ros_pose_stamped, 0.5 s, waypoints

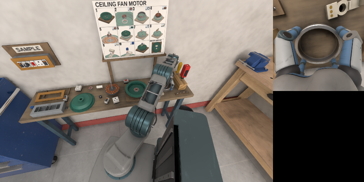R -143 -660 24, 5 -2 -100, 85 -52 5, 144, tips 0 -80 158, 81 0 158, 0 83 158, -82 0 158. Base. Head -78 48. Camera -44 85 706, 14 -66 -74, -98 -21 0
pose: {position: {x: -0.1426, y: -0.6601, z: 0.0244}, orientation: {x: 0.872, y: 0.490, z: 0.016, w: 0.019}}
gripper: {position: 0.1436}
thumb: {thumb_x: 0.0000, thumb_y: -0.0797, thumb_z: 0.1581}
index: {index_x: 0.0808, index_y: 0.0000, index_z: 0.1585}
middle: {middle_x: 0.0000, middle_y: 0.0829, middle_z: 0.1578}
ring: {ring_x: -0.0819, ring_y: 0.0000, ring_z: 0.1584}
base: {forward: 0.0000, left: 0.0000, turn_left: 0.000}
head: {pan: -1.360, tilt: 0.831}

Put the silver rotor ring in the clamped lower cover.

pose: {position: {x: -0.1358, y: -0.6436, z: 0.0865}, orientation: {x: 0.881, y: 0.472, z: 0.013, w: 0.027}}
gripper: {position: 0.1287}
thumb: {thumb_x: 0.0000, thumb_y: -0.0484, thumb_z: 0.1593}
index: {index_x: 0.0323, index_y: 0.0000, index_z: 0.1575}
middle: {middle_x: 0.0000, middle_y: 0.0313, middle_z: 0.1572}
ring: {ring_x: -0.0312, ring_y: 0.0000, ring_z: 0.1571}
base: {forward: -0.0002, left: 0.0000, turn_left: 0.000}
head: {pan: -1.358, tilt: 0.831}
